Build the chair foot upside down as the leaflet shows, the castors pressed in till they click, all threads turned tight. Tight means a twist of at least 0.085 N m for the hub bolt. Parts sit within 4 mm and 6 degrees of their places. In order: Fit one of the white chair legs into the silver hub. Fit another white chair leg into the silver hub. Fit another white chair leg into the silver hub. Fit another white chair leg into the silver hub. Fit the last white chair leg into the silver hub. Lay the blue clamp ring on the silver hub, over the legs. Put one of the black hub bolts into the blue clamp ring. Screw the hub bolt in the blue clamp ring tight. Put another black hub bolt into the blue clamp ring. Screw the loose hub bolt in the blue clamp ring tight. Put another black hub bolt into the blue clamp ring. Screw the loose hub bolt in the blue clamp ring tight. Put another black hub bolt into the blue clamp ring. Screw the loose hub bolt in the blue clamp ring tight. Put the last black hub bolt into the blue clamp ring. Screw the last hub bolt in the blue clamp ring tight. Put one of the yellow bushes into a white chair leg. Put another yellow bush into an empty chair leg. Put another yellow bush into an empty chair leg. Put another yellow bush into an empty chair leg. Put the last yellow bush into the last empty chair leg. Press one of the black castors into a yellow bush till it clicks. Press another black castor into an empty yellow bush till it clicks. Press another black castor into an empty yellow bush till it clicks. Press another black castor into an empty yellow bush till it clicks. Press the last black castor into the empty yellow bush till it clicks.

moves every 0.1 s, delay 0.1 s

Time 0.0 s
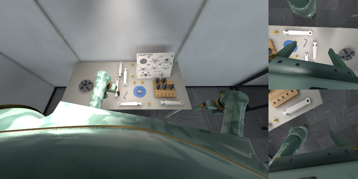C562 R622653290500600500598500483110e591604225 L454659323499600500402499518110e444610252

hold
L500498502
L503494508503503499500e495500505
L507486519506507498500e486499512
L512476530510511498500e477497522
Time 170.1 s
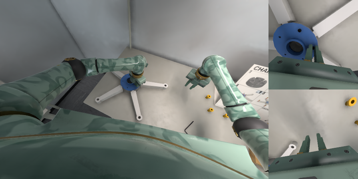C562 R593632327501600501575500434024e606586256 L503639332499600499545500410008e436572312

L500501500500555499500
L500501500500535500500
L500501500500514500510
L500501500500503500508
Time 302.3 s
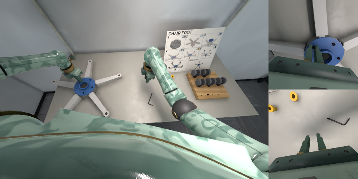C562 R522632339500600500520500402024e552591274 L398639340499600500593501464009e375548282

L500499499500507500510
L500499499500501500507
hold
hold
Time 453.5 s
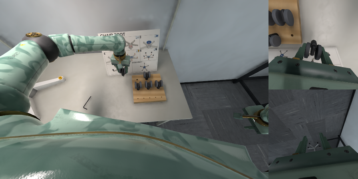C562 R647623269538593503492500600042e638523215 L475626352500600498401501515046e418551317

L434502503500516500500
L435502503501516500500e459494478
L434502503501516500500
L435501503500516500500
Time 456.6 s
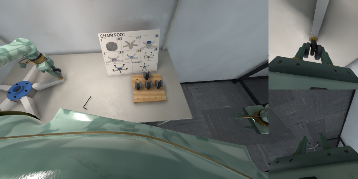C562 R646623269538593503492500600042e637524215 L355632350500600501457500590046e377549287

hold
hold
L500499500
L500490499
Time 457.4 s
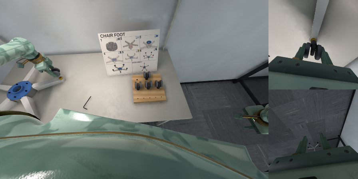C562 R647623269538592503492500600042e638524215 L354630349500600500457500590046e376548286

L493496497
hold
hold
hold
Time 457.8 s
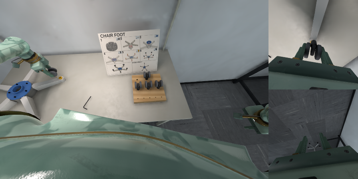C562 R647623269538592503492500600042e638524215 L351628348500600500457500590046e376547285

hold
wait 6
L507502502
L513505504501500499500
L512507504
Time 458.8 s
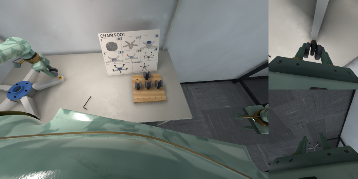C562 R647623269538592503492500600042e638524215 L353629349500600501457500590046e376547285

L508507502
L504507501
L501507500
L500504500
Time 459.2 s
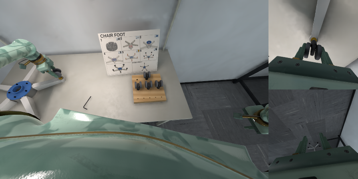C562 R647623269538592503492500600042e638524215 L355633349501600501457499590046e377549286

hold
hold
L500506500
L500513500
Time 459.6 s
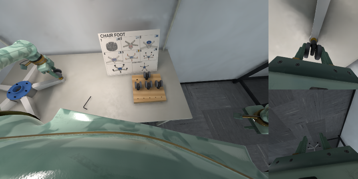C562 R647623269538592503492500600042e638524215 L355633350501600501457499590046e377550286

L500514500
L500510500
L500511500
L500513500
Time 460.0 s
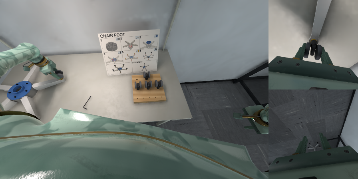C562 R646623269538593503492500600042e637524215 L355637350500600501457499590046e379552289

L500513500
hold
L500509499
L500505499
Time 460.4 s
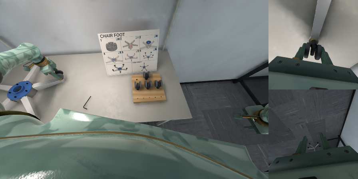C562 R646623269538593503492500600042e637524216 L354637350500600501457499590046e379553290

L500501499
L500498499
L500497499
hold
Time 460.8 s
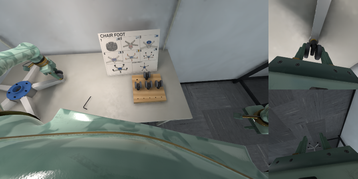C562 R647623269538592503492500600042e638523215 L355637349500600501457499590046e379552287

hold
L500497500500500499516
hold
hold
hold
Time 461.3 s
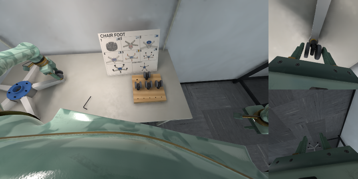C562 R647623269538592503492500600042e638523215 L355636350500600501457499590062e379552288

hold
hold
hold
R489500507502505501520 L500492499
R476500516503510503500 L500483499
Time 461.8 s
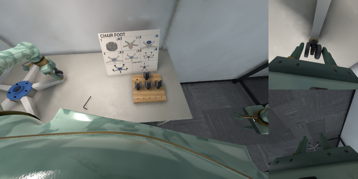C562 R646623269538592503493500600042e638525215 L355636350501600501457500590062e378551287

R462501525505515504500 L500475500
R453502532506519505500 L500473500
R447502537507522506500 L500476500
R445501537506523506500 L500484499
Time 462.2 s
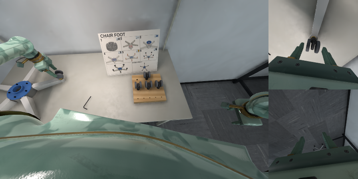C562 R632623278533594502513493599062e638541216 L355627350501600501457499590062e376547285

R443501538506524506500 L500491500
R444501539506524506500
R444502538505524506500
R444501537505524506500
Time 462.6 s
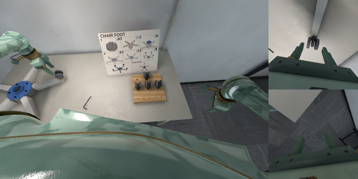C562 R609624294524597500546488588062e630567230 L355623350501600501457500590062e374545283

R445501536504524505500
R445500537504524505500
R445500537503524506500
R444501536503525506500
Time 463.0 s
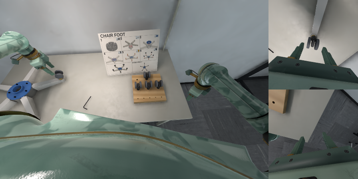C562 R583625311516599499577489562062e614579256 L355623350501600501457500590062e374545283

R445501536502525506500e461509541
R446500536502524506500e458507538
R448500534502523505500e458503534
R451501532501522505500e459501530
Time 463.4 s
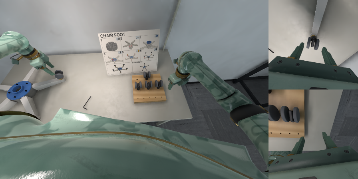C562 R559625326507600497595495531062e597581273 L355623350501600501457500590062e374545283

R463501525501517504500
R475501517501512503500
R488500508501506502500
hold
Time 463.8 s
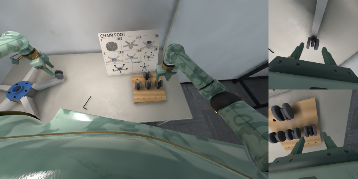C562 R545625335502600496600499510062e586580280 L355623350501600501457500590062e375545283

hold
hold
hold
hold
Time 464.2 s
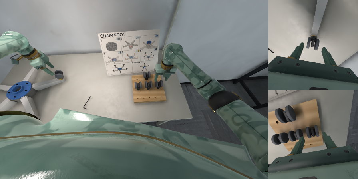C562 R545625335501600496600499510062e586580279 L355623350501600501457500590062e374545283

R501500499
hold
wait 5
R499509496501501500500
R499519493
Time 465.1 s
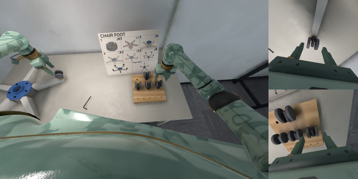C562 R545625335501600497600499510062e587580279 L355623350501600501457500590062e374545283

R500524494
R500524497
R499522499
R500519499
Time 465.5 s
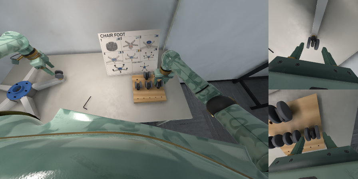C562 R545634333501600497600499509062e585584276 L355623350501600501457500590062e374545283

R501511499501500500500
hold
R500500500
hold
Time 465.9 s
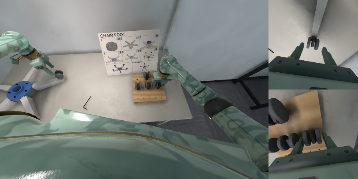C562 R545639333501600498600499509062e584586274 L355623350501600501457500590062e374545283

R500500499500500500460
R500499499500500500460
R500499499500500500460
R500499500500500500490
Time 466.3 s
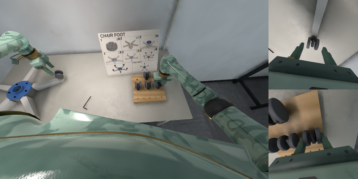C562 R545640333501600498600499509046e584586274 L355623350501600501457500590062e374545283

R500500500500500500490
R500500500500500500490
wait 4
R500488499
R500476499500499500500
R500469498500492501500
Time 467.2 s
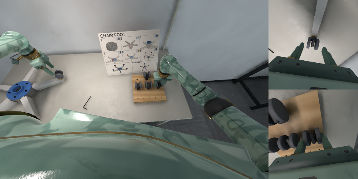C562 R545638333501600498600499509046e585586275 L355623350501600501457500590062e374545283

R498469496499483501500
R497474495499472500500e504493504
R497481494500463500500
R496486492500456501500
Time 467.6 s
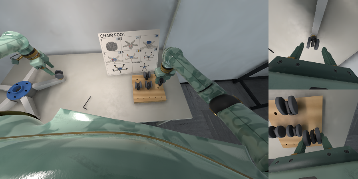C562 R544626332501600498595500531046e588582277 L355623350501600501457500590062e374545283

R496488490500451501500
R495490490500449501500e500502498
R495492491500449501500e498504497
R495492491500449500500e498503498
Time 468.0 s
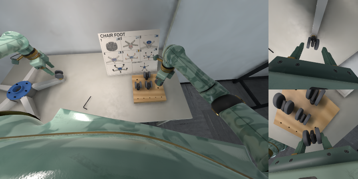C562 R542621328500600499554501584046e589582276 L355623350501600501457500590062e374545283

R495492490500449500500e504496501
R495492490500449500500
R496492490500448501500e506494502
R496492490500449501500e506495502
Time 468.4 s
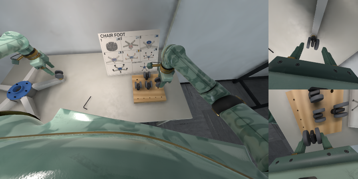C562 R540618324501600500473501596046e591581276 L355623350501600501457500590062e375545283

R495491491500449500500e506493503
R495492491500451500500e505493503
R496493492500455500500e505493503
R497495493499466500500e505493503
